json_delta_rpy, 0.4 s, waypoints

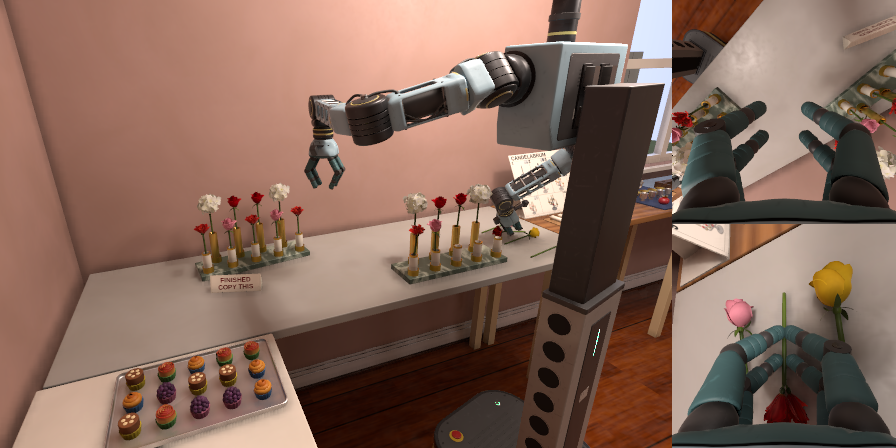R 341 -401 835, 13 -66 -74, -87 28 -41, 0, tips 19 -6 131, 19 7 130, -19 10 131, -19 -9 131. L 491 398 1135, 0 0 -100, 81 59 0, 35, tips 18 25 131, 19 -26 131, -19 -25 131, -19 26 131. Base. Camera -483 1040 1442, 77 -53 -35, -58 -81 -3

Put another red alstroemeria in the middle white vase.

{"right": {"position": {"x": -9.1, "y": 7.3, "z": 43.9}, "rotation": {"roll": 2.3, "pitch": -5.3, "yaw": -1.6}, "thumb": {"thumb_x": 0.0, "thumb_y": 2.3, "thumb_z": -1.0}, "index": {"index_x": 0.0, "index_y": -4.1, "index_z": -1.9}, "middle": {"middle_x": 0.0, "middle_y": -4.2, "middle_z": -1.6}, "ring": {"ring_x": 0.0, "ring_y": 7.5, "ring_z": -2.9}}, "left": {"position": {"x": 0.0, "y": -0.2, "z": 0.1}, "rotation": {"roll": 0.0, "pitch": -0.1, "yaw": 0.0}, "thumb": {"thumb_x": -0.3, "thumb_y": 0.8, "thumb_z": 0.2}, "index": {"index_x": 0.0, "index_y": -0.1, "index_z": -0.1}, "middle": {"middle_x": 0.0, "middle_y": 0.2, "middle_z": 0.0}, "ring": {"ring_x": 0.0, "ring_y": -0.1, "ring_z": 0.1}}, "base": {"forward": 0.1, "left": 0.0, "turn_left": 0.0}}
